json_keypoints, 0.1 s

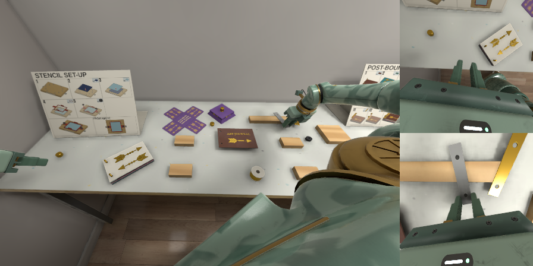R 311 -708 35, 21 -9 -97, -38 -92 0, 22. L 583 221 170, 34 -33 -88, -70 -71 0, 19. Base. Head -34 47. Camera 127 -45 537, 56 -38 -73, -57 -83 0
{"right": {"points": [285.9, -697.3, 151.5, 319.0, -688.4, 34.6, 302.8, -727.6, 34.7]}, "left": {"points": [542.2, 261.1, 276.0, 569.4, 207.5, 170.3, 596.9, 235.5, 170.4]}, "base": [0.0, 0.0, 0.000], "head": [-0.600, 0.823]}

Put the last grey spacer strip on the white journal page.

{"right": {"points": [285.7, -697.7, 156.3, 314.6, -699.3, 39.4, 307.0, -717.8, 39.5]}, "left": {"points": [542.2, 261.2, 275.9, 569.5, 207.6, 170.2, 596.9, 235.6, 170.4]}, "base": [0.0, 0.1, 0.000]}
